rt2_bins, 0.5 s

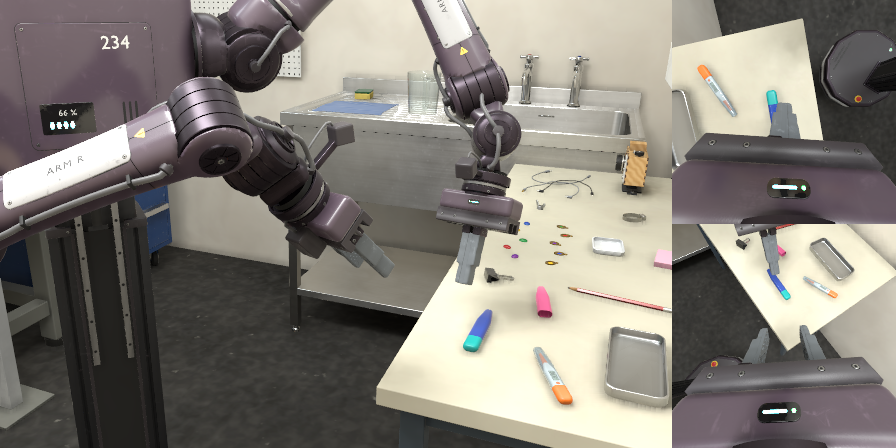R 391 278 172, -5 70 -72, 98 18 10, 44. L 348 463 99, 21 -34 -92, -90 -43 -5, 0. Camera 1030 -78 477, -85 41 -33, 44 90 1

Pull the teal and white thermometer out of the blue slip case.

0 128 128 128 128 128 128 153 122 149 120 124 131 149 162
